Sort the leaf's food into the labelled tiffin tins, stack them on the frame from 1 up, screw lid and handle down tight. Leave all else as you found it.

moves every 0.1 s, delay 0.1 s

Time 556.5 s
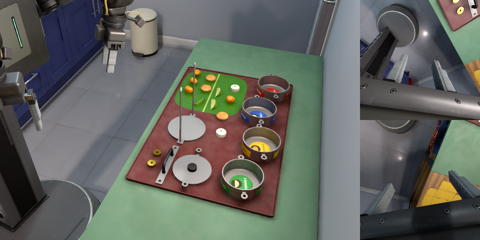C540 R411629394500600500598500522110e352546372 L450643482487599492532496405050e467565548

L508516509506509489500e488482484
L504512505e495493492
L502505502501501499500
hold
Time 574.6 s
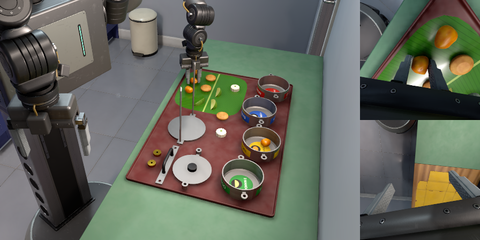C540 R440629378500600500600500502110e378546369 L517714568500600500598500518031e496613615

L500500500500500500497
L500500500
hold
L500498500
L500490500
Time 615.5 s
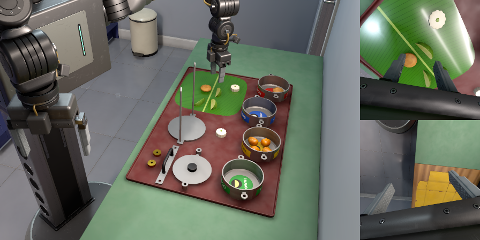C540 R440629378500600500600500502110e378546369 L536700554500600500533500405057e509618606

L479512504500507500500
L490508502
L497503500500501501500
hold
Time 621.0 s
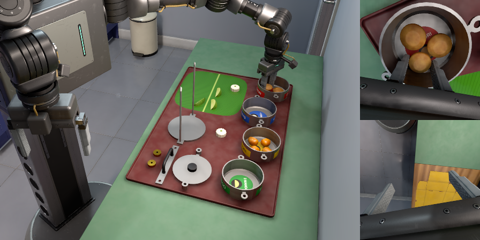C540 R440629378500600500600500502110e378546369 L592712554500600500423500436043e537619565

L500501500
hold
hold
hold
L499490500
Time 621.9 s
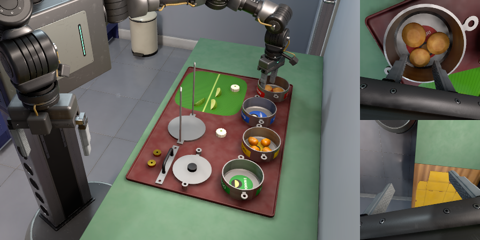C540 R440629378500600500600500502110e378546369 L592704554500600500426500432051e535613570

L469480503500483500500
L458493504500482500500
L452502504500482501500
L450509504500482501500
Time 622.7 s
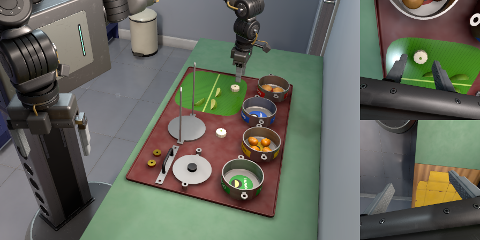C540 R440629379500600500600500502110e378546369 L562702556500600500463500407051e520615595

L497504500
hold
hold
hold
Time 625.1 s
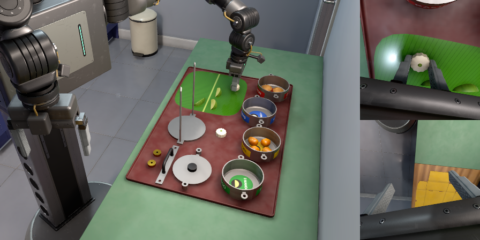C540 R440629378500600500600500502110e378546369 L560710556499600500466499406035e520617594

L506465485
L513467470
L518476458501500500500
L522484450e528485456
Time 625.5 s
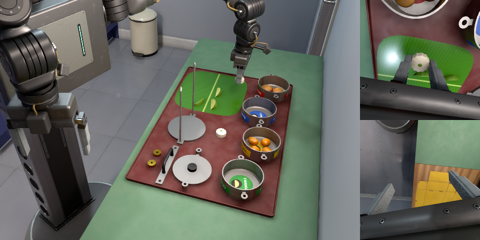C540 R440629379500600500600500502110e378546369 L565698546499600500466500406035e526612587

L523489448e527484452
L523493448e524486451
L522496448
L522499450
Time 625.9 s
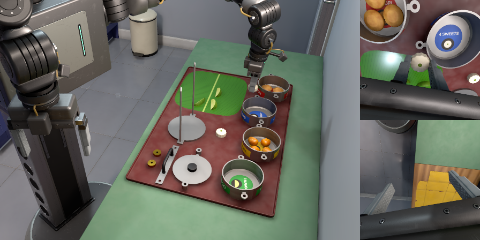C540 R440629378500600500600500502110e378546369 L574695525499600500466500406035e536607567

L521501452
L515505464500500499500
L510507477
L504506490
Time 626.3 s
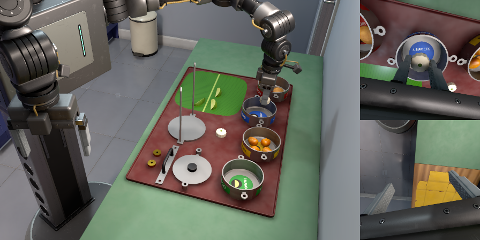C540 R440629378500600500600500502110e378546369 L581696509500600501466501406035e540608550

hold
hold
hold
hold
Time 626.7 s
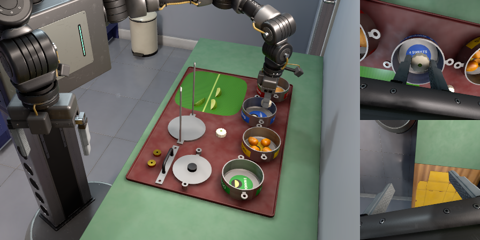C540 R440629379500600500600500502110e378546369 L581697508500600500466500406035e541608549

L501506500
L501514500
L501524500499500500500
L501529500
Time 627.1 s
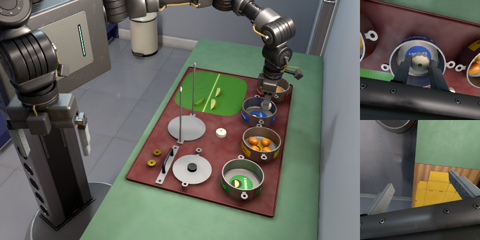C540 R440629378500600500600500502110e378546369 L581702508500600500466500406035e541611548

L501527500
L500522500
L499514500
L499508500500500500510
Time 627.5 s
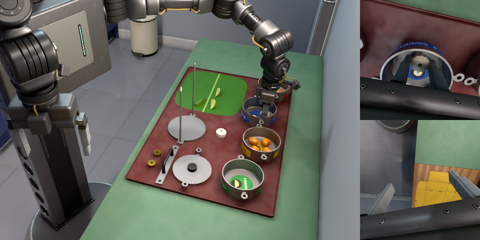C540 R440629378500600500600500502110e378546369 L581712508500600499466500406035e541617547

L500504500500500500508
hold
hold
hold
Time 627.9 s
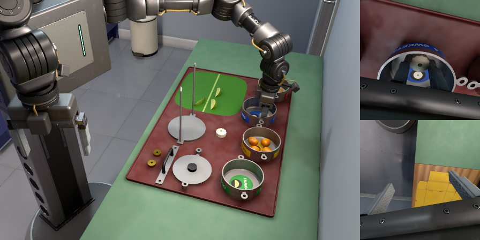C540 R440629378500600500600500502110e378546369 L582713508500600500466500406035e541617546

hold
hold
hold
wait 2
L500490500
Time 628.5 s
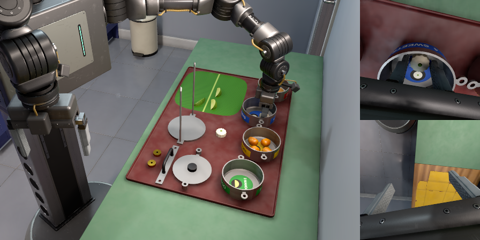C540 R440629378500600500600500502110e378546369 L582713508500600500466500406043e541617546

L499479500
L496468498
L490465495500499500507
L477468488e497478509
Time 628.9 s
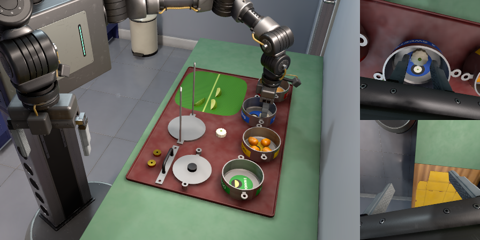C540 R440629378500600500600500502110e378546369 L581704508500600499466499406043e541611549

Re500500499 L464476482501500500500e498477505
L454487478e498484503
L451494475e500492497
L449502475
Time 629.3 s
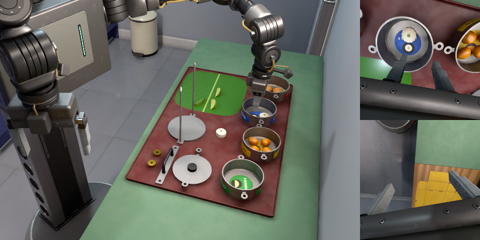C540 R440629378500600500600500502110e378547369 L566695500501600500466500406050e540605551

L451505475500500501500
L453512477
L458515478
L470517485
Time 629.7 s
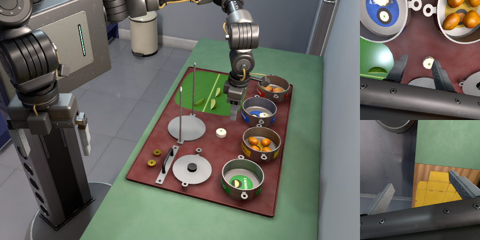C540 R440629378500600500600500502110e378546369 L546698490501600500466501406050e541607545

L484516492
L494511497
L498505499
hold
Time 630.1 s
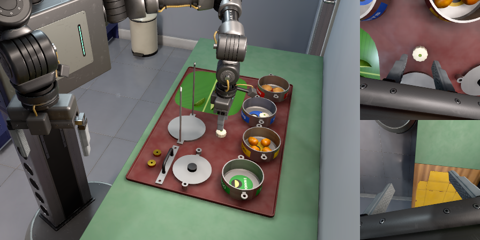C540 R440629378500600500600500502110e378546369 L540704487500600500466500406050e542610542

hold
L500505500
L500512500
L500519501
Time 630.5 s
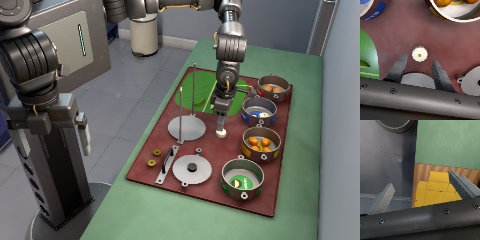C540 R440629378500600500600500502110e378546369 L540705487500600500466500406050e542612542

L500521501500500500497e501510497
L500519500e501509496
L500514500e500507497
L500507500500500500497e500505499
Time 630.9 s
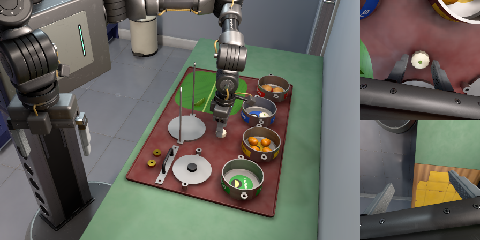C540 R440629378500600500600500502110e378546369 L540713487500600500466500406047e542616540

Le500502500
L500501500500500500497
hold
L500500500500500500497
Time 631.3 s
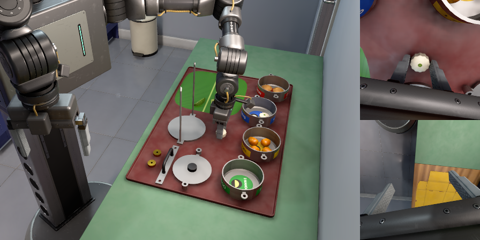C540 R440629378500600500600500502110e378546369 L540714487500600500466500406041e542616540

hold
L500499500500500500497
hold
L499500500500500500497
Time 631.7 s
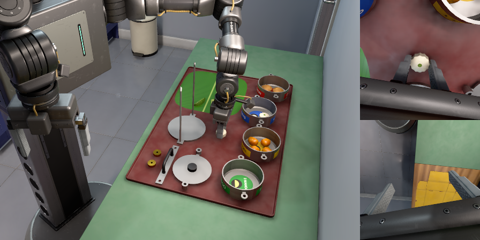C540 R440629378500600500600500502110e378546369 L540714487500600500466500406035e542616540

hold
L500500500
L500500500500500500496
L500494500500500500509
L500485500
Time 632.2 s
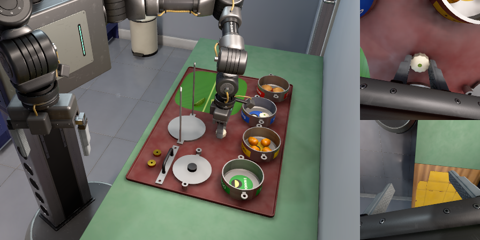C540 R440629378500600500600500502110e378546369 L540714487500600500466500406034e542616540

L503474503
L507465507
L517463515
L529469524e495479525
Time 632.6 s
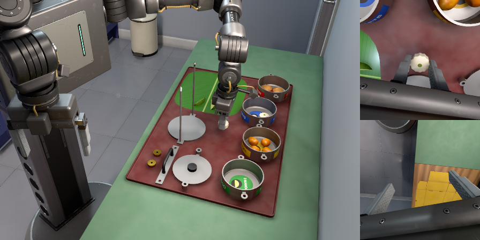C540 R440629378500600500600500502110e378546369 L543701490500600500466500406035e541609545

L539479531500500500500
L543488534
L543494535
L542498534
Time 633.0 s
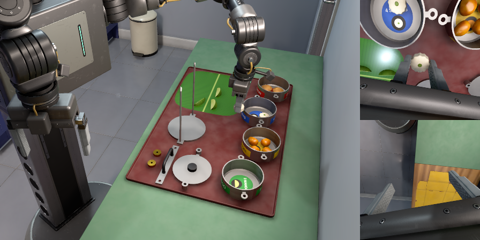C540 R440629379500600500600500502110e378546369 L560695503499600500466500406035e539605556

L535502528
L525506520500500499500
L513507511
L505504504
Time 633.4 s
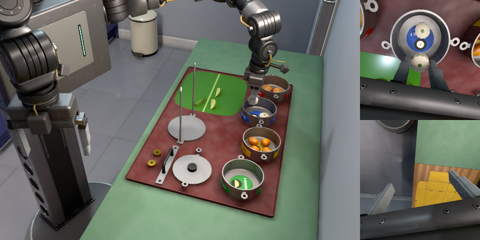C540 R440629378500600500600500502110e378546369 L570697512500600500466500406035e538607559

L501501501
hold
hold
L500507499
L499515499
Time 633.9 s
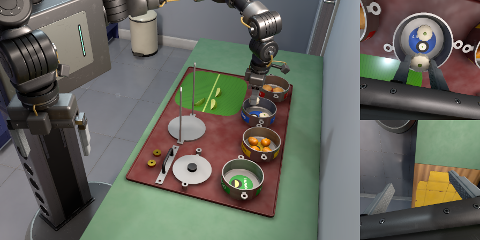C540 R440629378500600500600500502110e378546369 L571698512500600500466500406035e538608559

L499524500
L499528500
L500527500e502510494
L500521499
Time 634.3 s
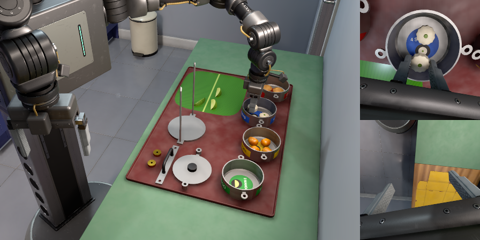C540 R440629378500600500600500502110e378546369 L571708512500600500466500406035e539612557

L500514499
L499509500500500500510
L500505500500500500508
L500501500
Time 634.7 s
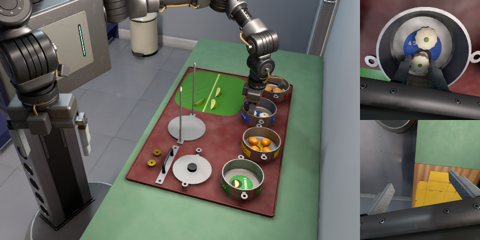C540 R440629378500600500600500502110e378546369 L570713512500600500466500406036e539614556

hold
hold
hold
L500490500
L500479501500498500500
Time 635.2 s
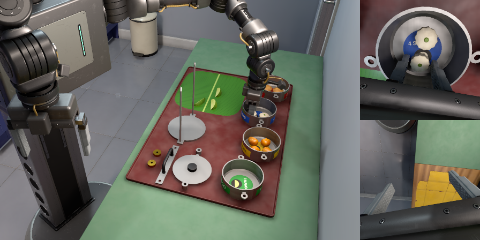C540 R440629378500600500600500502110e378546369 L570713512500600500466500406043e539614556

L497469503500489500500
L492466508500478500497
L484471518500466500500
L476479528500458501500
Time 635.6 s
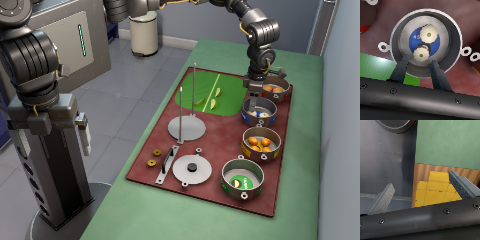C540 R440629378500600500600500502110e378546369 L569700514501600500486500401040e537609564

L470489536500455501497e482494544
L466496540500455501500e478496547
L463501542500456501497
L462504543500457501500
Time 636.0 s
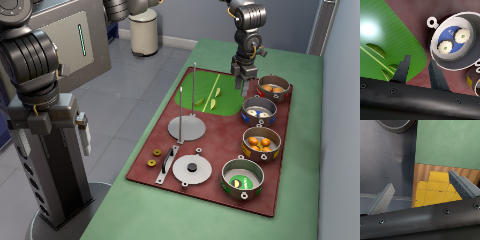C540 R440629379500600500600500502110e378547369 L556696529500600499547499412034e528609583

L462507543501456501497
L464509541501457501500
L469511535500461500500
L477511527500468500500
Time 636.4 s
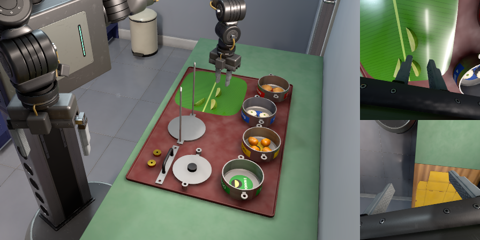C540 R440629379500600500600500502110e377547369 L541699546500600500589500455031e515616600

L486511515500479500500
L495510505501490501500
L499507501
hold
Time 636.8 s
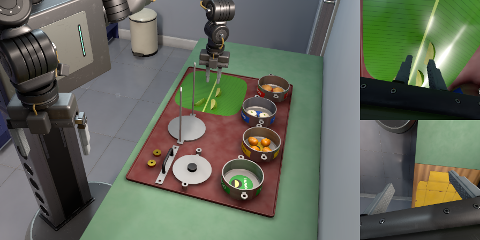C540 R440629379500600500600500502110e377546369 L536704552500600500598500479031e512618603

hold
hold
hold
hold
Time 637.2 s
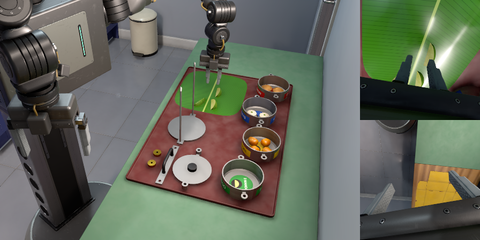C540 R440629379500600500600500502110e377546369 L536704552500600500598500479031e512618603

L500508499
L500516499
L500520499
L501517499
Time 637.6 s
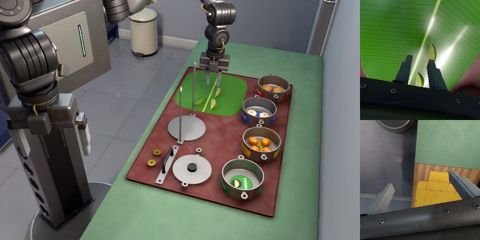C540 R440629378500600500600500502110e378546369 L536708551500600500598500479031e513618602

L503510499499500499500
L506503499
L508498498
L509498498
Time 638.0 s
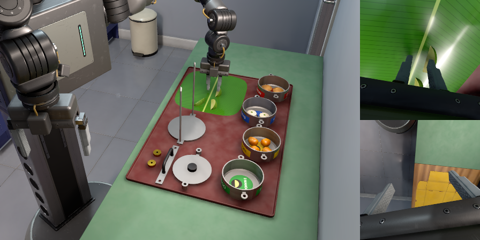C540 R440629378500600500600500502110e377546369 L538711551500600499598499479031e514618601

L510499498
L511500498
L511502498
L512503497
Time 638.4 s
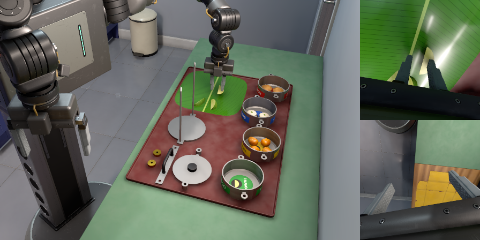C540 R440629378500600500600500502110e377546369 L542711550500600499598499479031e516617599

L514503497
L516501497
L511499498
hold
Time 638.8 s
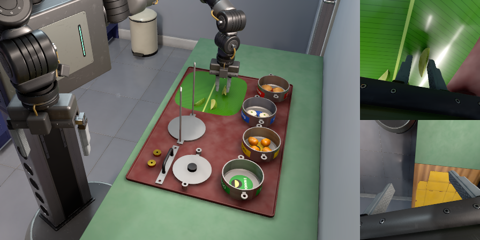C540 R440629378500600500600500502110e377547369 L548712549500600499598500479031e519617596

hold
hold
L500500500
hold
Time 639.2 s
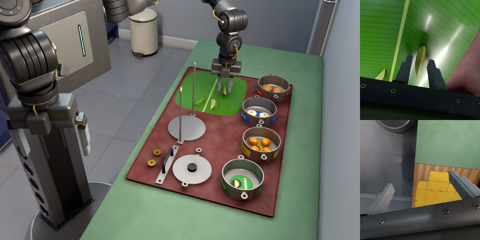C540 R440629378500600500600500502110e377546369 L548711549500600499598499479031e519617596

hold
L500503500500500500497
L500506500500500500496
L500508500
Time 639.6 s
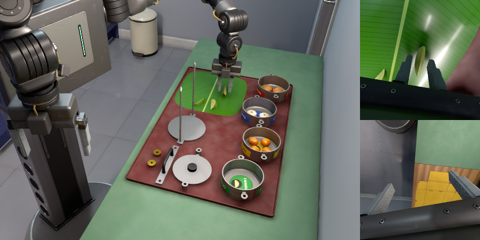C540 R440629378500600500600500502110e378546369 L548712549500600499598499479031e519617595

L500507500500500500497
L500504500
L500502500500500500497
L500500500
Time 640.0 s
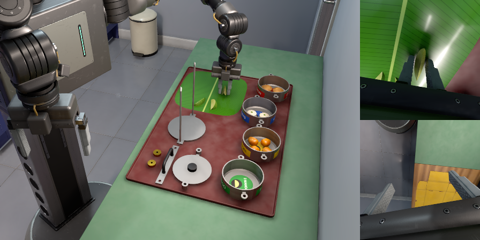C540 R440629378500600500600500502110e377546369 L548715549500600499598500479021e520617595

L499500500500500500497
hold
L500500500500500500497
hold
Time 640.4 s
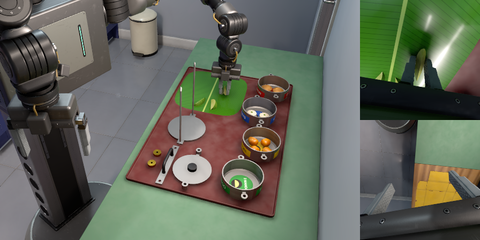C540 R440629378500600500600500502110e377546369 L548715549500600499598500479018e520617595

L500494500
L500485500
L500478496
L500477488500501500500
